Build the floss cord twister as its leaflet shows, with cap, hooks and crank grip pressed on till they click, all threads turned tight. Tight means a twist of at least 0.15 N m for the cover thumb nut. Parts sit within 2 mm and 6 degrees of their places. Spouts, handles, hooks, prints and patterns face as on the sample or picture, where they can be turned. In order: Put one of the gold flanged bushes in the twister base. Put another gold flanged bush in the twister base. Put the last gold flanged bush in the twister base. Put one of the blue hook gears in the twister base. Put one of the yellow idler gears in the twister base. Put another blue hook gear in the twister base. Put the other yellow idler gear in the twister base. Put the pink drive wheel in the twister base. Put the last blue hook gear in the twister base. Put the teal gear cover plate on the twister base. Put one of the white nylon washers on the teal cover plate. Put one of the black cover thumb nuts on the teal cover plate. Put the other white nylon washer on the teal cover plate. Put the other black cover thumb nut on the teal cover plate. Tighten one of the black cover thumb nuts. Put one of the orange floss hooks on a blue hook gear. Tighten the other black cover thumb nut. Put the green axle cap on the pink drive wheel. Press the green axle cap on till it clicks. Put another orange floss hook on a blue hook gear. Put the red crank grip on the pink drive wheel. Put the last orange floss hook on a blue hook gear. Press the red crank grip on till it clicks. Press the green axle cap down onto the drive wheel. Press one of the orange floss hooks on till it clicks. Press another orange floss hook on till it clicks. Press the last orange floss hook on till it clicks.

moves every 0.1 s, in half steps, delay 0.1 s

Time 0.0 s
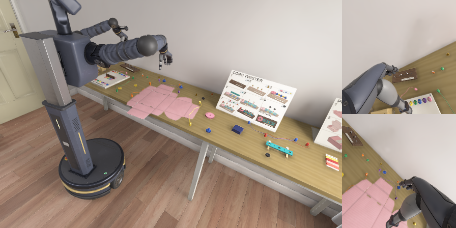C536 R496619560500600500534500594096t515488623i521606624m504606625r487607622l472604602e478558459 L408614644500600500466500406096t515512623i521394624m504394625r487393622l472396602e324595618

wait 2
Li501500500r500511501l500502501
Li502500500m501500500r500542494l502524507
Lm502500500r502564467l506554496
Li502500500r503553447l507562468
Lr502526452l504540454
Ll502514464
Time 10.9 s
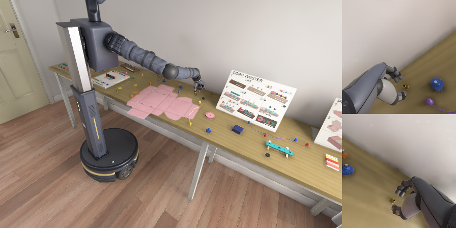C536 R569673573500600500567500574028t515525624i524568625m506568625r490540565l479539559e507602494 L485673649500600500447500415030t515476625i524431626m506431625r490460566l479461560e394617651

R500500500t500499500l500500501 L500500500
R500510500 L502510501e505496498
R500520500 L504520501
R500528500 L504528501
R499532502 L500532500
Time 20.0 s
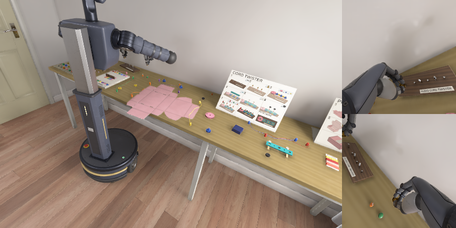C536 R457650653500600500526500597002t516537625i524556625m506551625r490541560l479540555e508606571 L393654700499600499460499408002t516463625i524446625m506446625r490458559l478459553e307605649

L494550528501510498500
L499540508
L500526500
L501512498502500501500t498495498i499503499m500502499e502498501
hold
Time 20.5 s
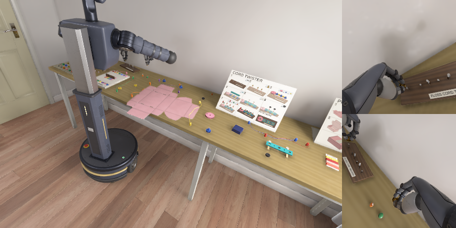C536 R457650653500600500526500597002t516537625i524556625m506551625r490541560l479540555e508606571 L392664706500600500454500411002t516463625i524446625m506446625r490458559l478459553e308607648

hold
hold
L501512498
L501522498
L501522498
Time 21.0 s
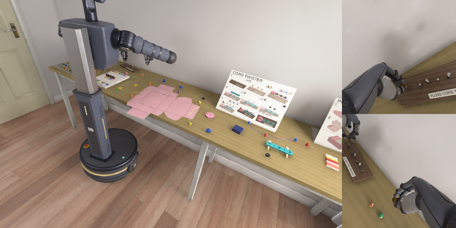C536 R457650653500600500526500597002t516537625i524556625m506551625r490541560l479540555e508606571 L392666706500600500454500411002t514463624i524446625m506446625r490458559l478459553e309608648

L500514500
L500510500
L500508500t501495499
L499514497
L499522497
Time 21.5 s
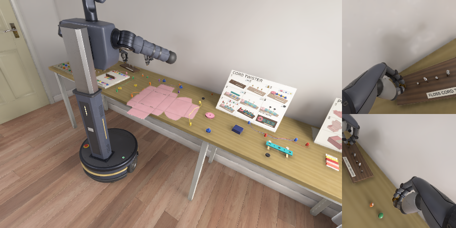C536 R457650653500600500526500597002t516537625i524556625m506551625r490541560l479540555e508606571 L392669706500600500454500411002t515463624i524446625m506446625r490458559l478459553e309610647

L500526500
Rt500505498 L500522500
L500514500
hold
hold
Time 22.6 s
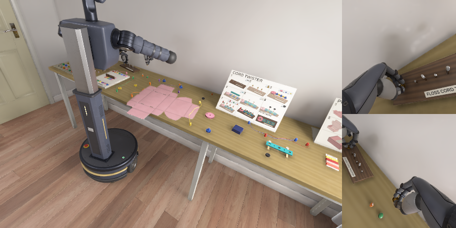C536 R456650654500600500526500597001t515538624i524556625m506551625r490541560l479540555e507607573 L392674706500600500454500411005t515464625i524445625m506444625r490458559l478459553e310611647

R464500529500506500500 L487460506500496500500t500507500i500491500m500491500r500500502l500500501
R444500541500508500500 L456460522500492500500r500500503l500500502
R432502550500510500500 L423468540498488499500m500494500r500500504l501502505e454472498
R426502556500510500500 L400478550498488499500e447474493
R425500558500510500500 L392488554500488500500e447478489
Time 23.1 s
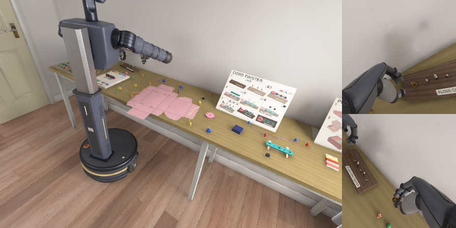C536 R443651663500600500532500595001t515537624i524556625m506551625r490541560l479540555e495611589 L381665711500600500460500408021t515471625i524435625m506435625r490458562l478460557e301606646

R427502558501512498500 L390496555500486500500r500500502l500500502e452482486
R428508556501512498500 L391502553500486500500
R428514556502512501500e421502558 L391508553500486500500
R431522553502510501500 L393516552500488500500r500501501
R444532541502508501500t502505499 L403526547500488500500
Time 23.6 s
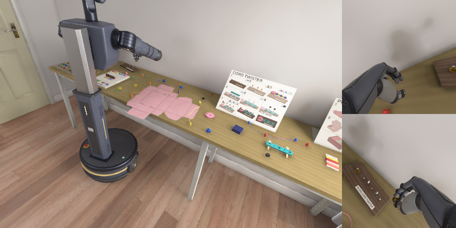C536 R424653679500600500542500591001t515537624i524556625m506551625r490541560l479540555e474613606 L352665726500600500472500404022t515472625i524435625m506435625r490458564l478461559e291602643

R462538528500508500500i498495499m500499500 L421536539499488502500r500501501
R482532515r499500499l500500499 L453534523501492503500
R494522504t501504499i499496499 L483526511502496501500
R500512500m500501500 L497514501r500500501
Rr500500501l500500501
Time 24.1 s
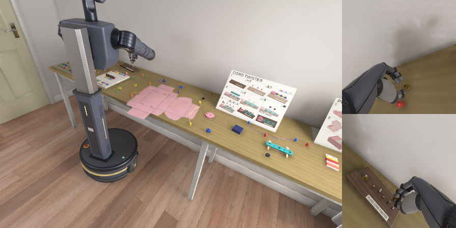C536 R417661684500600500546500589001t516537624i524556626m506550625r490541559l479540554e466616608 L337673733500600500479500402022t515472625i524435625m506435625r490460565l478461559e292605642

hold
hold
R501512498 L502512501
R501522498 L504522501
R501522498 L504528501
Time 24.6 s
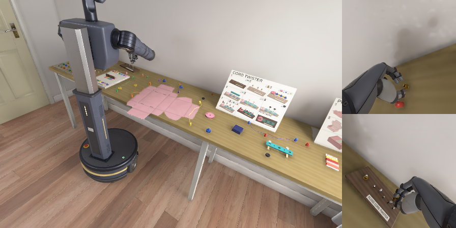C536 R417663684500600500545500589002t516538624i524556626m506551625r490541560l478540555e466617607 L337675733500600500479500402022t515472625i524435625m506435625r490460566l479461559e293606642

R500514500 L502524501
R500508500 L500514500
R500508500 L500504500
R500512500
R500516500
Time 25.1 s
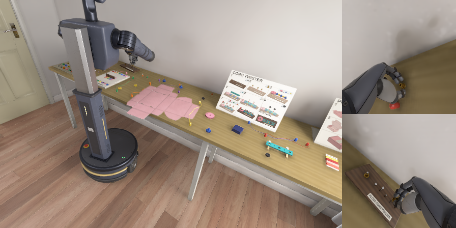C536 R417666684500600500546500589002t516538624i524556626m506551625r490541560l478540555e465618607 L338679733500600500479500402022t515472625i524435625m506435625r490460566l479461559e294607642

R500518500
R500520500500502500500
R500520500
R500522500e501502498
R500520500
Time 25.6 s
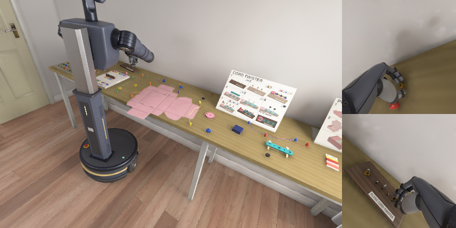C536 R416671684500600500546500589002t515537624i524556626m506551625r490541560l478540555e464620606 L338679733500600500479500402022t515472625i524435625m506435625r490460566l479461559e294607642

R502518501 L500500500
R500512500
hold
hold
Rt501503499i499497499m500499500 Lt500495500i500504500m500504500
Rt500501500i500499500m500499500 Lt500494500i500505500m500505500
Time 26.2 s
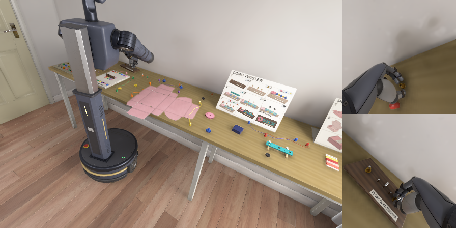C536 R417675684500600500546500589002t515537624i524556626m506551625r490541560l478540555e464621606 L338679733500600500479500402022t515472625i524435625m506435625r490460566l479461559e294608642

Rt500499500i500501500m500501500 Lt500494500i500505500m500505500
Rt500498500i500502500m500503500 Lt500494500i500505500m500505500
Rt500497500i500504500m500505500 Lt500495500i500505500m500505500
Rt500496500i500505500m500505500 Lt500495500i500505500m500505500
Rt500495500i500505500m500510500r500500502l500500502 Lt500494500i500506500m500505500
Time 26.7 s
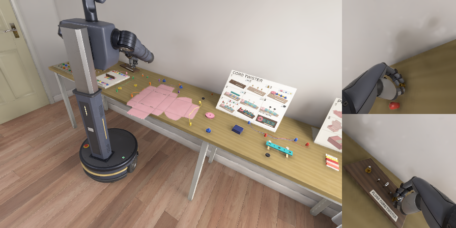C536 R417675684500600500546500589007t515535624i524559626m506554625r490541560l478540555e464621606 L338679733500600500479500402005t515463625i524443626m506443625r490460566l479461559e294608642

Rt500497500l501499503 Lt500499500m500501500
Rt500498500 Lt501494498i499502499m500502499r500500499
Rr500500502l501499503 Lt501493497i498502498m500502498r500500497l500500497
R500498500r500500502l500500502 Lt501491497i499503498m500505498
R500490500r500500502 L500496500i499505499r500500497l501500497
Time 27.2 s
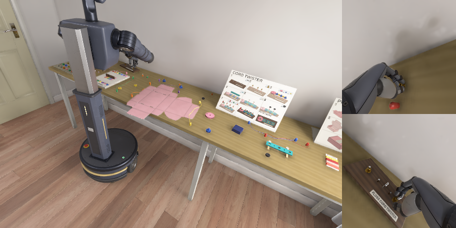C536 R417675684500600500546500589018t515531624i524563626m506563625r490541563l479539558e464621606 L338679733500600500479500402002t515461625i524444626m506444625r490460564l478461558e294608642

R500480500r500500502 L500488500i499506499r500500497l501499498
R501466498 L500480500l501499498
R506456496r500499501 L503476497500502500500
R531454480500502500500 L511470493500508500500t501492498r500499498l500500498
R560460458500506500500 L522466487500512500500e489480502
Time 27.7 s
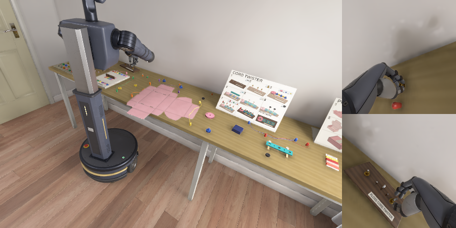C536 R417667683500600500546500589018t515531624i524563626m506563625r490541566l478539559e468618606 L338675733500600500478500403001t515461625i524445626m506445626r490460561l479460555e292606642

R588472441500508500500 L538464478500516500500
R603482430500506500500e596492437 L552466468500520500500
R606488426500506500500e597488427 L561470463500520500500
R606492426498506499500e592486419 L563474464500520500500
R606494426497506501500e584482412 L563478464500518500500
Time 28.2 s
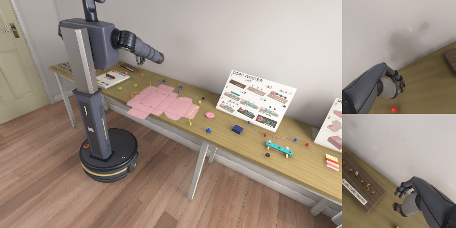C536 R442660667500600501552499586018t515531624i524563626m506563625r490540566l478539559e492616589 L350666726500600500462500407001t515461625i524445626m506445626r490459560l479460553e290602643

R606496426498506499500e580476406 L563480462498518499500
R606496426500506500500e573468401 L566480460498518499500
R606498426500506500500 L565482462500520500500
R606498426500506500500 L565484462500518500500
R606500426498506499500 L565486462500518500500
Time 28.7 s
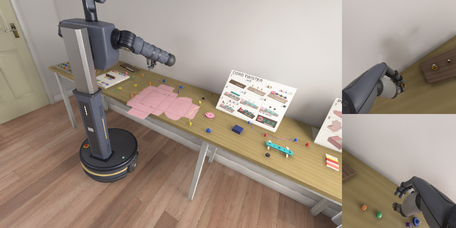C536 R471659648500600501556499583018t515531624i524563626m506563625r490540566l478539559e511607562 L367661716500600500447500415001t515461625i524445626m506445626r490459560l479460553e294602645

R606500428 L566486460500518500500
R606502428500504500500 L565488462500518500500
R606504426500506500500 L566490460500520500500e527498512
R606504426499506502500 L566490460498520499500e527496512
R608506427500506500500 L565492462498520499500e532500512
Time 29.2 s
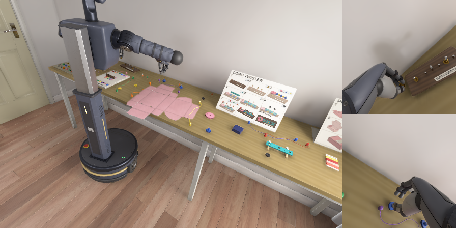C536 R499660628500600500560500580018t515531624i524563626m506563625r490540566l478539559e518591534 L385658706499600500433500426001t515461625i524445626m506445626r490459560l479460553e301602648

R606508426500506500500 L563496462500520500500e534506511
R606510426500506500500 L563500462501520498500e534504511
R604514428500508500500 L560504465501520498500
R597520436500508500500 L549510471500518500500
R583526443500506500500 L537516480500516500500
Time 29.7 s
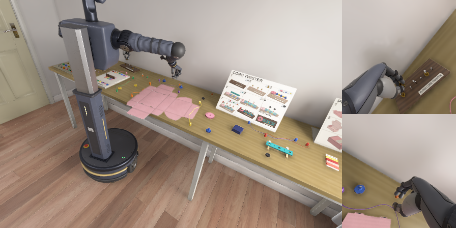C536 R528663609500600500565500576018t515531624i524563626m506563625r490540566l478539559e517575519 L402658696500600500421500439001t515461625i524445626m506445626r490459560l479460553e310604650

R554526463500504500500 L521520489500512500500
R526522482498504499500 L508516495500508500500
R507512494 L501508498
R501504498
hold
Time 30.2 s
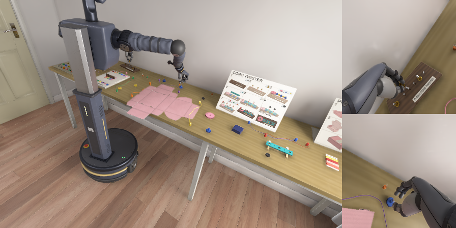C536 R538668602500600500567500574018t515531624i524563626m506563625r490540566l478539559e516574518 L406661694500600500416500446001t515461625i524445626m506445626r490459560l479460553e312605650

R500500500
R500502500t500496500i500504499m501504500 L500502500
R501510503t500488500i500512499m501512500 L498512499
R501520503i500511500 L499522497
R501526503502500501500m500508500 L499522497
R500526500 L500514500
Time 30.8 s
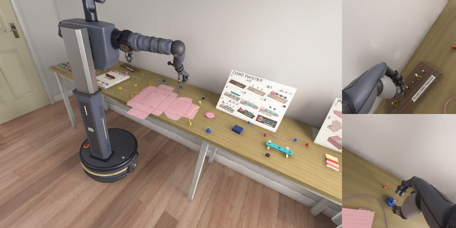C536 R538671603500600500567500574039t515520625i524574625m507574625r490540566l478539559e517576519 L406664693500600500416500446001t515461625i524445626m506445626r490459560l479460553e312607649

R500526500 L500508500
R500526500 L500508500
R500526500 L498512499
R500524500 L500518500
R498516499 L500520500
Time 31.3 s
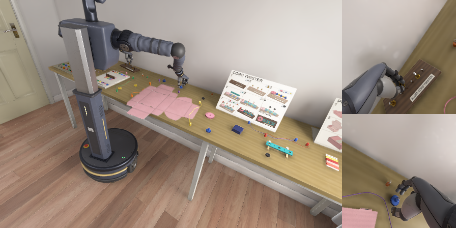C536 R538678603500600500567500574041t515519624i524575626m507575625r490540566l478539559e517580522 L406667693500600500416500446001t515461625i524445626m506445626r490459560l479460553e312608649

L500520500
L500518500
L500520500
L500520500
L498520499
